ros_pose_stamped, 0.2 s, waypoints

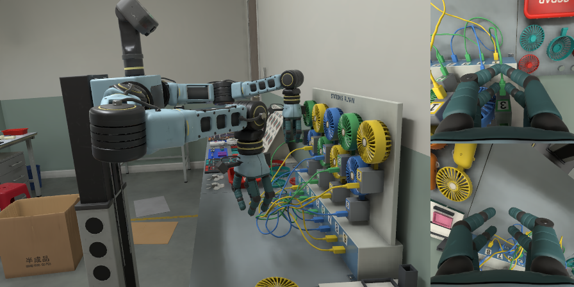R 372 -317 965, 1 0 -100, -48 88 0, 20, tips 19 -18 131, 19 18 131, -19 18 131, -19 -18 131. L 571 148 1019, -2 0 -100, 6 100 0, 0, tips 19 2 130, 19 -7 131, -19 -10 131, -19 11 130. Base. Camera 304 -1063 1288, -2 98 -22, 100 0 -7
right_pose: {position: {x: 0.3720, y: -0.3172, z: 0.9646}, orientation: {x: -0.246, y: 0.969, z: 0.000, w: 0.003}}
right_gripper: {position: 0.0202}
right_thumb: {thumb_x: 0.0188, thumb_y: -0.0181, thumb_z: 0.1309}
right_index: {index_x: 0.0186, index_y: 0.0183, index_z: 0.1310}
right_middle: {middle_x: -0.0186, middle_y: 0.0180, middle_z: 0.1313}
right_ring: {ring_x: -0.0186, ring_y: -0.0180, ring_z: 0.1311}
left_pose: {position: {x: 0.5705, y: 0.1484, z: 1.0194}, orientation: {x: -0.028, y: -1.000, z: -0.002, w: 0.008}}
left_gripper: {position: 0.0000}
left_thumb: {thumb_x: 0.0189, thumb_y: 0.0022, thumb_z: 0.1305}
left_index: {index_x: 0.0186, index_y: -0.0068, index_z: 0.1312}
left_middle: {middle_x: -0.0186, middle_y: -0.0099, middle_z: 0.1306}
left_ring: {ring_x: -0.0186, ring_y: 0.0110, ring_z: 0.1302}
base: {forward: 0.0000, left: 0.0000, turn_left: 0.000}

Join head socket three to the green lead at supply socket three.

right_pose: {position: {x: 0.3752, y: -0.3173, z: 0.9633}, orientation: {x: -0.246, y: 0.969, z: 0.001, w: 0.002}}
right_gripper: {position: 0.0207}
right_thumb: {thumb_x: 0.0188, thumb_y: -0.0183, thumb_z: 0.1310}
right_index: {index_x: 0.0186, index_y: 0.0180, index_z: 0.1312}
right_middle: {middle_x: -0.0186, middle_y: 0.0179, middle_z: 0.1313}
right_ring: {ring_x: -0.0186, ring_y: -0.0179, ring_z: 0.1311}
left_pose: {position: {x: 0.5766, y: 0.1485, z: 1.0179}, orientation: {x: -0.027, y: -1.000, z: -0.002, w: 0.007}}
left_thumb: {thumb_x: 0.0191, thumb_y: -0.0303, thumb_z: 0.1038}
left_index: {index_x: 0.0186, index_y: 0.0380, index_z: 0.0883}
left_middle: {middle_x: -0.0186, middle_y: 0.0347, middle_z: 0.0902}
left_ring: {ring_x: -0.0186, ring_y: -0.0329, ring_z: 0.0915}
